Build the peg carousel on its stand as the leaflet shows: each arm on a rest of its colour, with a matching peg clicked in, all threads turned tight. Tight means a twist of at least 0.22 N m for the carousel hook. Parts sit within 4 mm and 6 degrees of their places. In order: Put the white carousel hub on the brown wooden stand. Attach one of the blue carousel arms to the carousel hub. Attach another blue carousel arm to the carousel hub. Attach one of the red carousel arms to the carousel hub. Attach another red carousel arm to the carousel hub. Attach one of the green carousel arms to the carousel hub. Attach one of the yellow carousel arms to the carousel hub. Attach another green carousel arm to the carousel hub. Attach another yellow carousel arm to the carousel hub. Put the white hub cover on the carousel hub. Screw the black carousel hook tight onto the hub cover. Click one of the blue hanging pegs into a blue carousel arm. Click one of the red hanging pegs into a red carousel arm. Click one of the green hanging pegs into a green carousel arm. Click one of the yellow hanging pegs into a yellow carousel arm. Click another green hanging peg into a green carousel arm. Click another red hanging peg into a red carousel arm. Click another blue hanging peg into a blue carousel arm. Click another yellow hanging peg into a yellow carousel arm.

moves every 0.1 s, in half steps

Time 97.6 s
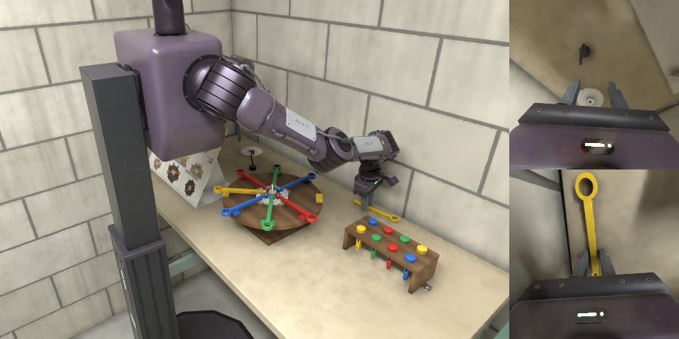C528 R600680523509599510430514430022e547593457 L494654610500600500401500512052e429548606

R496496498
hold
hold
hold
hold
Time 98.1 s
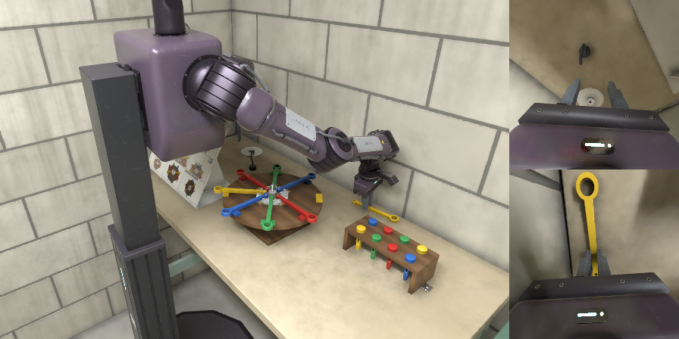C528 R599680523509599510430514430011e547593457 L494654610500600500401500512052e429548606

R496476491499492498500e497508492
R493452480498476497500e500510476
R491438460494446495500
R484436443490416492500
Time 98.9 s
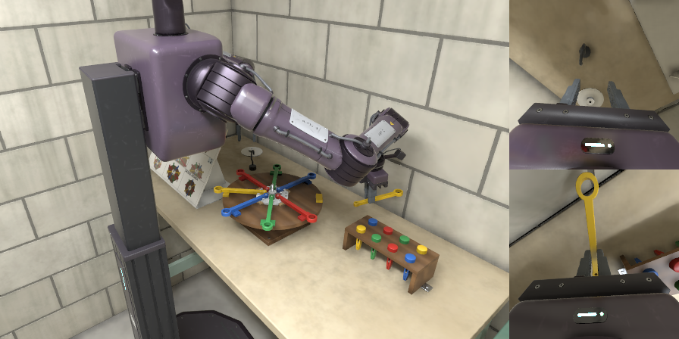C528 R594660503510599509535505407011e554587433 L494654610500600500401500512052e429548606

R480460426487390495500e537400430
R479464424488390496500e526400436
R478466430489388495500e510428444
R475466437489388495500e497456446
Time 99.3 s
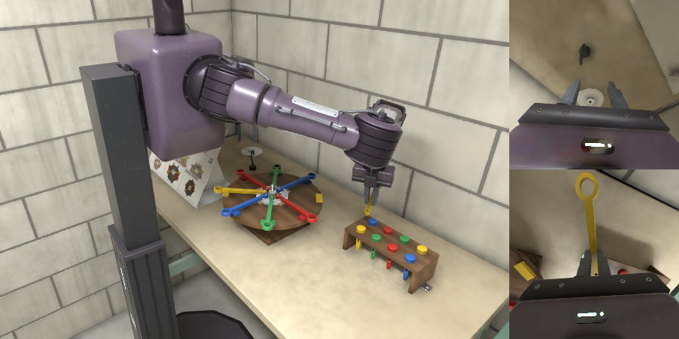C528 R589652488508599507593496465011e559568417 L494654610500600500401500512052e429548606

R474468442491390494500e492470454
R474470450491390494500e490474458
R471474459491388494500
R469476466491388494500
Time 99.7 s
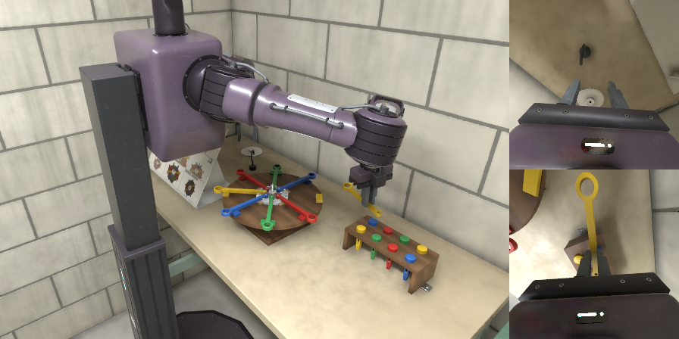C528 R584647478506600506588491547011e556562406 L494654610500600500401500512052e429548606

R468478471492390496500
R467478477492390496500
R462482485492388496500e499474491
R461484490492388496500e503472500
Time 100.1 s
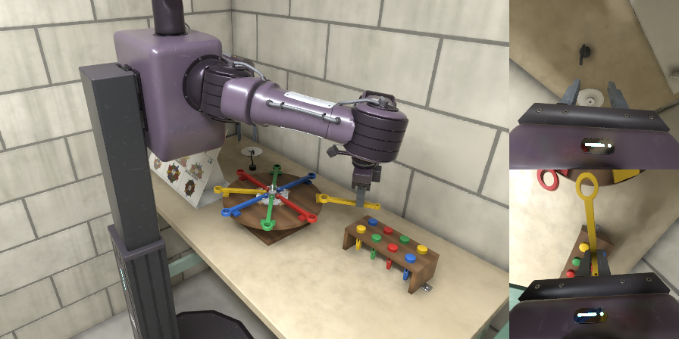C528 R576643473505600505523494597011e554558401 L494654610500600500401500512052e429548606

R460486499493388497500
R455488505493390497500e506484508
R453490513495390496500e510480518
R453494521496388498500e514480527
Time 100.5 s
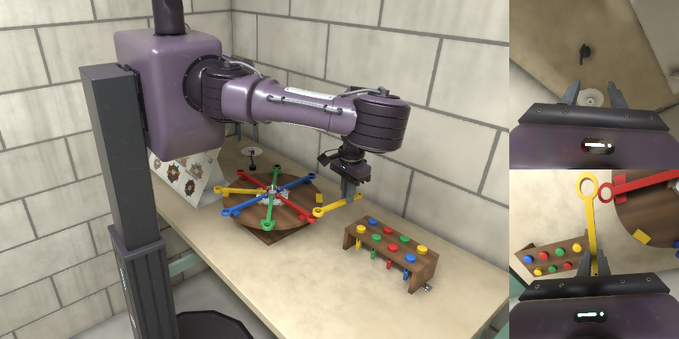C528 R567641476504600504442499582011e555554402 L494654610500600500401500512052e429548606

R451498527494388499500e519480538
R448498534494390499500e522484548
R445500541496390498500e521482558
R446502545497388500500e522482566
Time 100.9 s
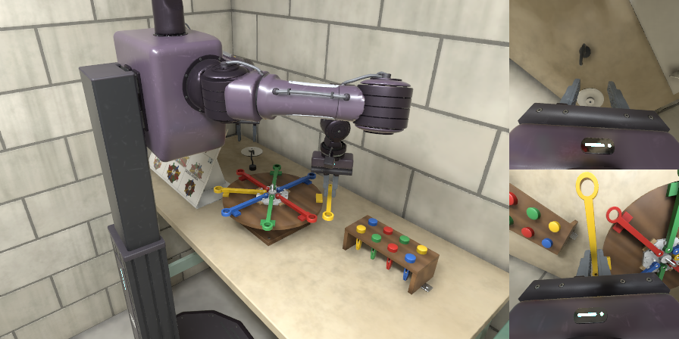C528 R556642484502600502401502510011e559549411 L494654610500600500401500512052e429548606

R446502545497388500500e519490565
R445502546497390500500e517494569
R443504545497390500500e513496574
R446506545498390501500e510490576
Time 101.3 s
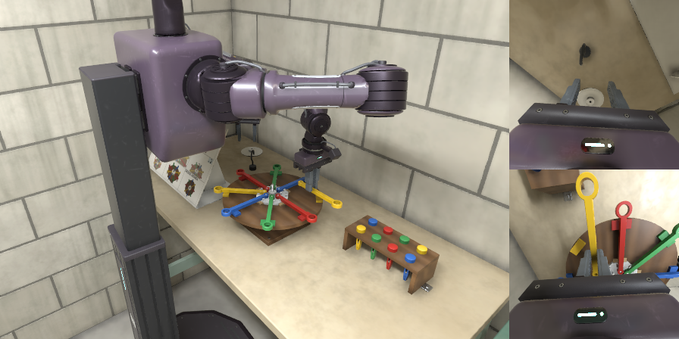C528 R544643494501600501426502432011e563547426 L494654610500600500401500512052e429548606

R448508541498396501500e504498575
R453510538498406501500e503500567
R465514527498428501500e499504554
R477514519500452500500
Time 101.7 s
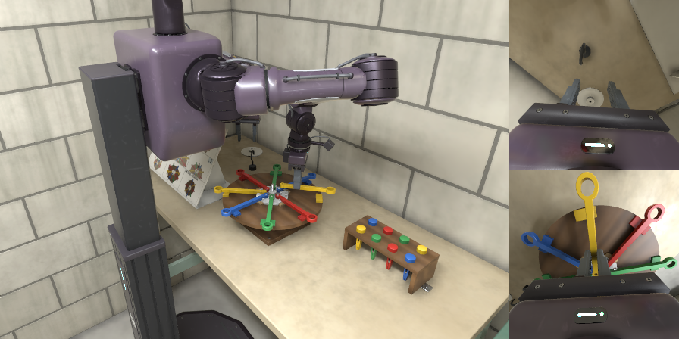C528 R535646502500600500481500402011e563546441 L494654610500600500401500512052e429547606

R487514506500476500500
R496510498
R499508496
R500504497
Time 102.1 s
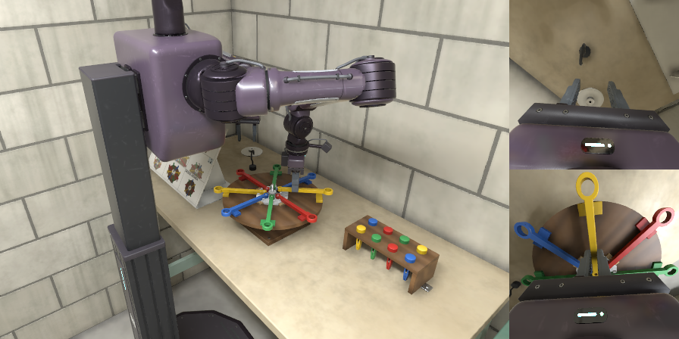C528 R534649503500600500487500401011e563548443 L494654610500600500401500512052e429548606

R499500498
hold
R499498498
hold
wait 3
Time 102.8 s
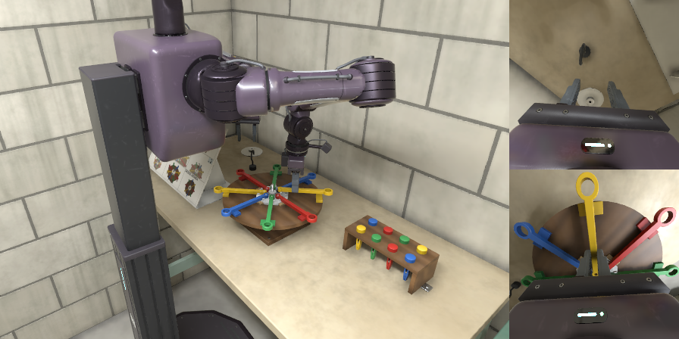C528 R534649503500600500487500401011e563548443 L494654610500600500401500512052e429548606

R499498496
hold
hold
R500498497
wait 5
R499498498503500500500
R500500497
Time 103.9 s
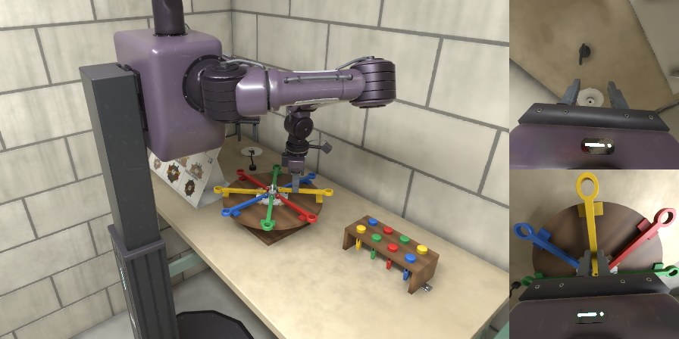C528 R534650503500600500487500401011e563548443 L494654610500600500401500512052e429548606

R499500496503498500500
R499498496503498500500
R500498497503500500500
R500498497503500500500
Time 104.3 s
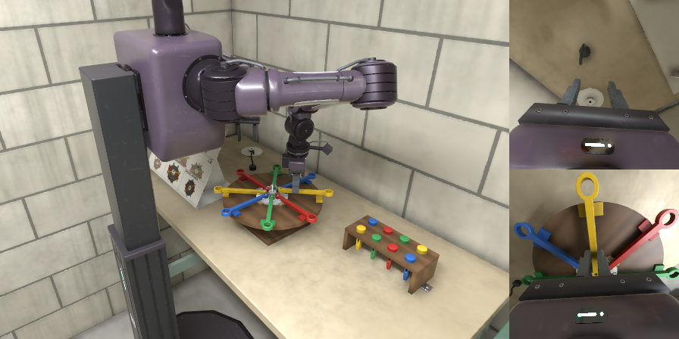C528 R534650503499600502487502401011e563549441 L494654610500600500401500512052e429548606

R500498497503500500500
R500500497503500500500
R500500497503500500500
R500502497503500500500
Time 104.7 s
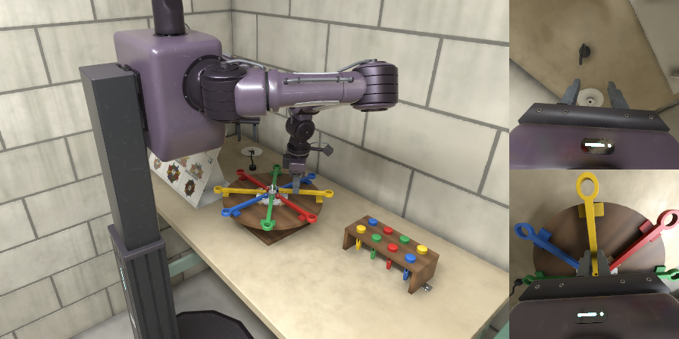C528 R535650503499600504488504401011e563549439 L494654610500600500401500512052e429548606

R499504496
R499506496
R500510497
R499512498
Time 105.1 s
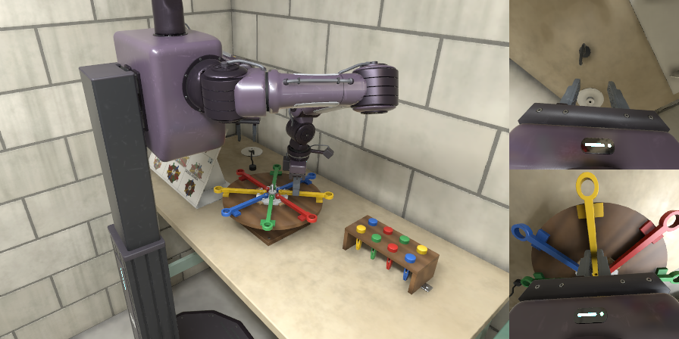C528 R535653503499600505488504401011e564550439 L494654610500600500401500512052e429548606

R499508498
hold
hold
hold
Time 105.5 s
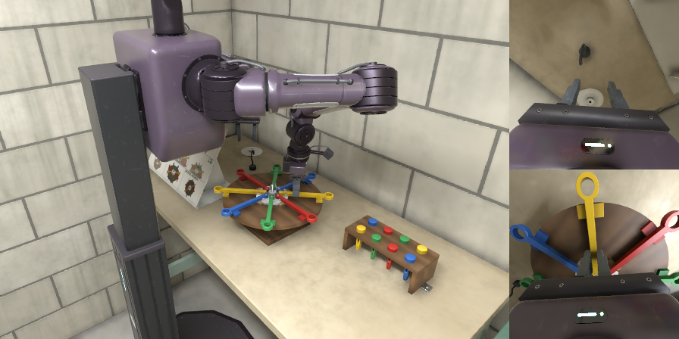C528 R535653503499600505488504401011e564551439 L494654610500600500401500512052e429548606

R498504497500500500517 L504496519
L507496544
L512512572
L514532593
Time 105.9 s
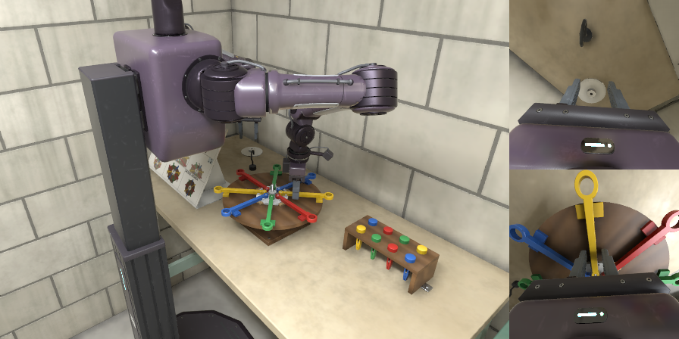C528 R535654503499600504488504401028e564551440 L496656622500600499401500512052e432549605

L515544597
L513546588503502500500
L508542560
R499494496 L503536529
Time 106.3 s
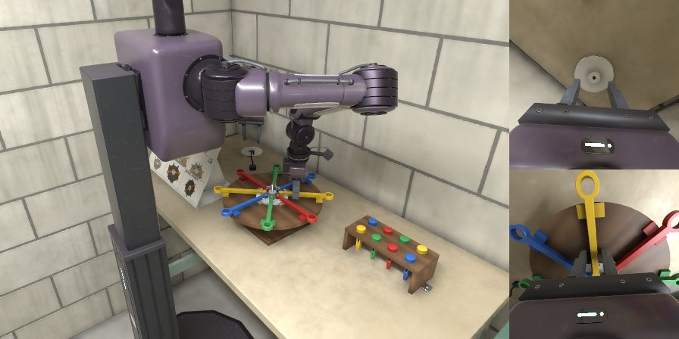C528 R535654503499600504488504401028e563551440 L499667639499600500401499513052e445556603

R501476494 L501520509
R507456493500506500500 L498506501
R533454481500524500500
R562464466498542501512
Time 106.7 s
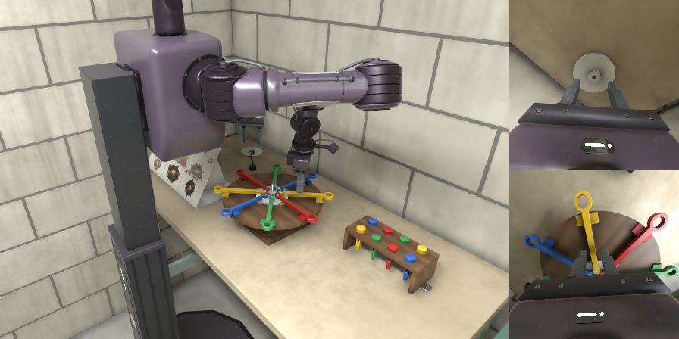C528 R540646500499600504475504403028e563548435 L498669640500600500401500513052e447558602

R587482454497558502500
R603500448497568502500
R606514445497570502500
R601520446497570500500
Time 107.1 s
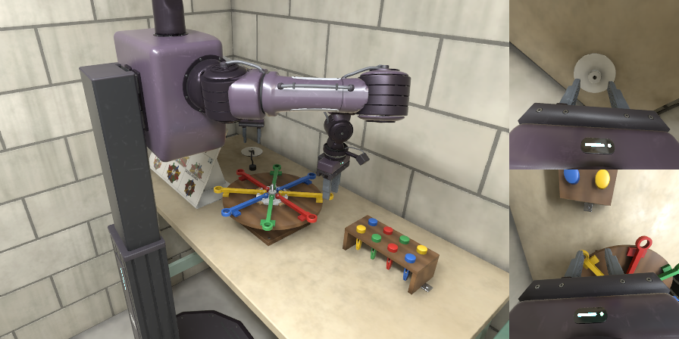C528 R562647489499600502431501427040e562548421 L499669640500600500401500513052e447558602

R595522451497566500500e494510475 L498496497
R585522457497558500500e499506488
R562522466497542500500 Le508510497
R537522479499526498500
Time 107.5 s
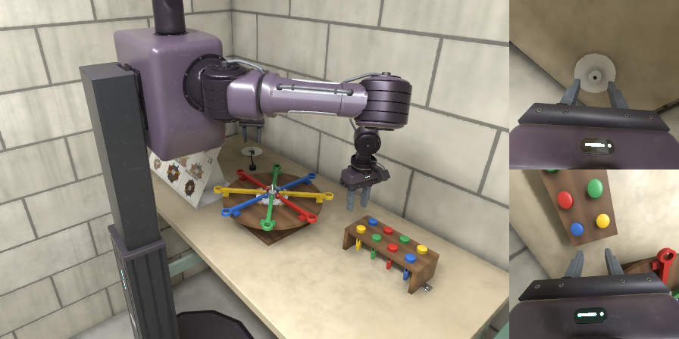C528 R578653481499600500409499459040e561550416 L499669640500600500401500513052e447559602

R518512490
hold
hold
hold
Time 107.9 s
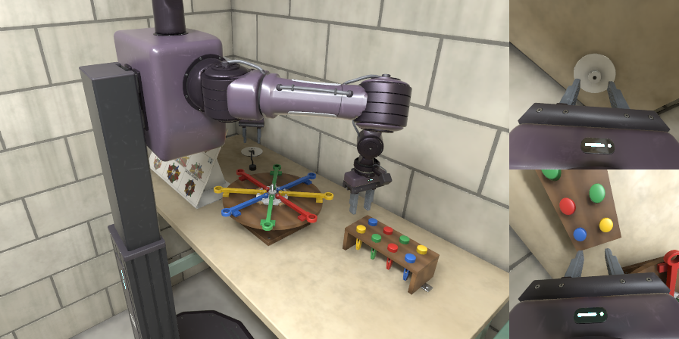C528 R580654480500600501408500461040e561551416 L499669640500600500401500513052e446559602

hold
hold
R497498500
R496498501 L496496498
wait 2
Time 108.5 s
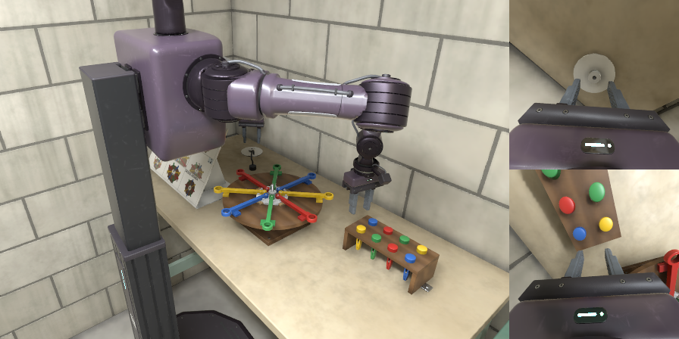C528 R579654481500600501408500461040e561551416 L499669640500600500401500513052e446559602

R499496498
hold
L499506498
L498520497
L497532495
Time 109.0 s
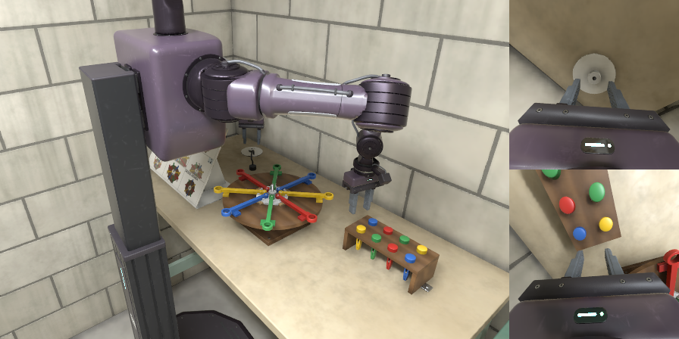C528 R580654481500600501408500461040e561551416 L499672640500600500401500513052e447560602

L496536498499500498500
L496530498
L498520497
L498510497
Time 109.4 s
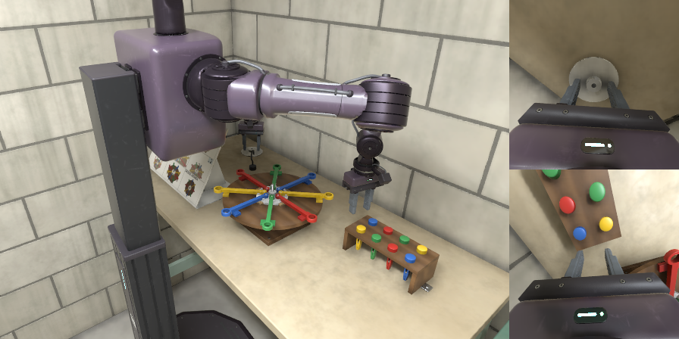C528 R580654481500600501408500461040e561551416 L498679640500600500401500513052e450565600

R499498498500502500500
hold
L498496497500500500460
L499498498500500500460
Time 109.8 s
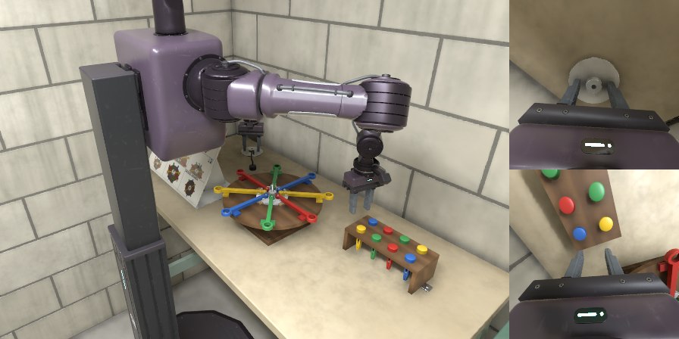C528 R580654481500600500408500462040e561551417 L498679640500600500401500513052e450566600

L499498498500500500460
hold
hold
L498496497500500500460
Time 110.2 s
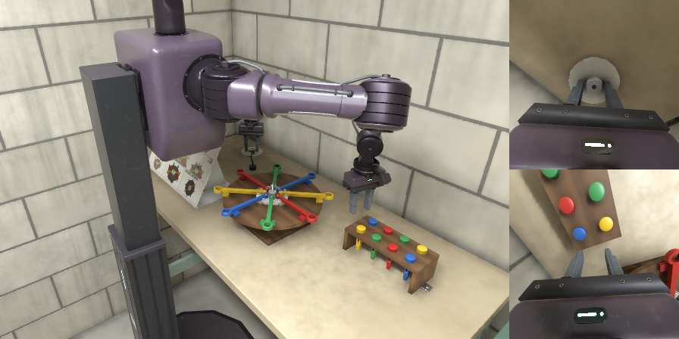C528 R580654481500600500408500462040e561551417 L498680640500600500401500513031e450566600

L498496497500500500469
hold
hold
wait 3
L498472497
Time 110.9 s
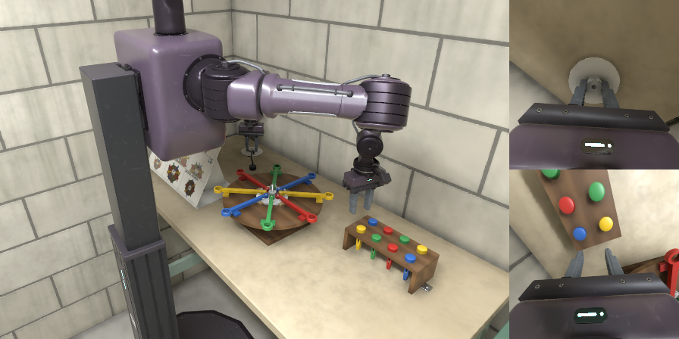C528 R580654481500600500408500462040e561551417 L498679640500600499401500513029e450566600

L497446492
L499422478
L502410457
R498496497 L508410431
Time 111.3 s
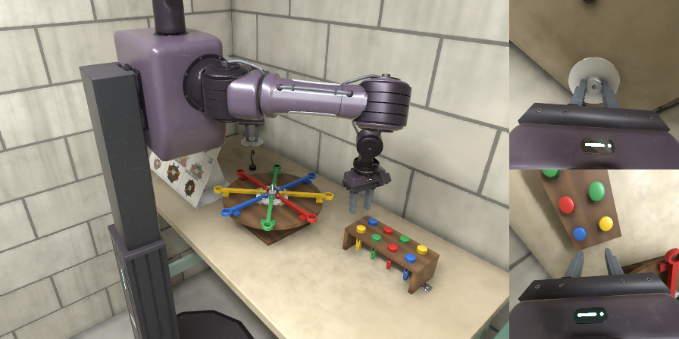C528 R580654481500600500408500461040e561551417 L499663633501600500401501513029e442556604

L510424410
L514442395e483472504
L514458385e496478501
L514472380
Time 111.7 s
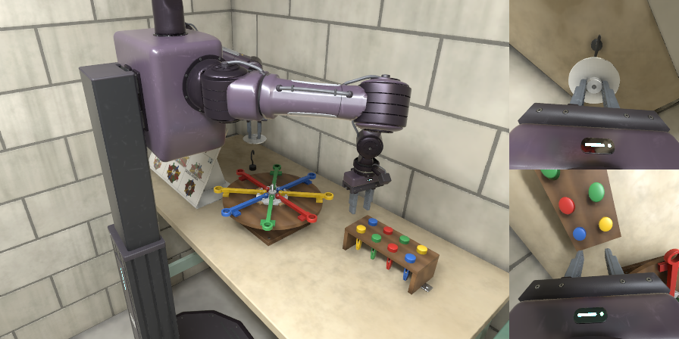C528 R580654481500600500408500462040e561551416 L502652610500600500401500513029e435549605

L514478380
L515480379
L515480379
L514480380e549494490
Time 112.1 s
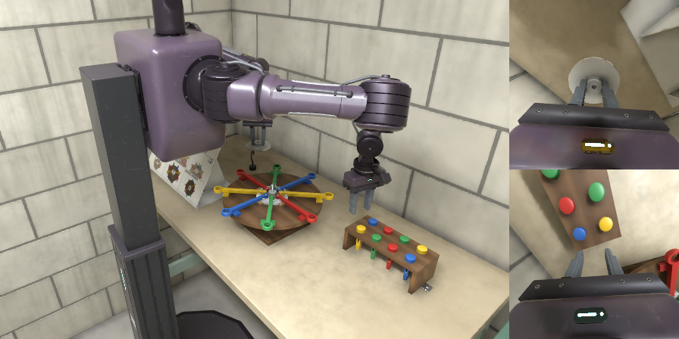C528 R580654481500600500408500462040e561551416 L506648584500600500401500513029e440549604

L514482380
L517482381
L514482380
L515480382e580482468
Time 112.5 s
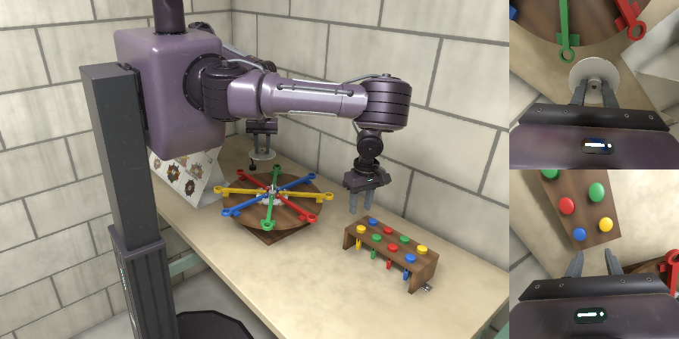C528 R580654481500600500408500462040e561551417 L509644558500600500401500513029e453549601

L513480383e586474459
L513480383e588480448
L514480380e588478438
L514480380e588476426
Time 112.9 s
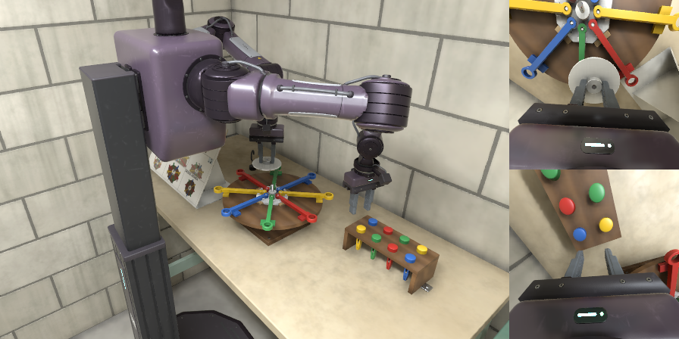C528 R580654481500600501408500462040e561551417 L513640532500600500401500513029e472543590

L513482383e580472419
L512488392e568484423
L510492403
L507502427
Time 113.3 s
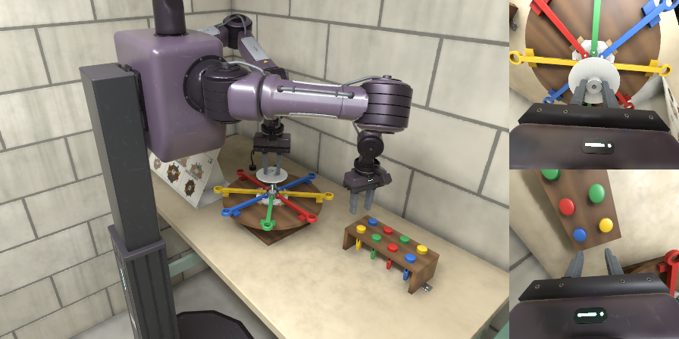C528 R580654480500600501408500462040e561551417 L516639509500600500401500513029e488540572

L502510454
L499510478
L498506494
L496504501
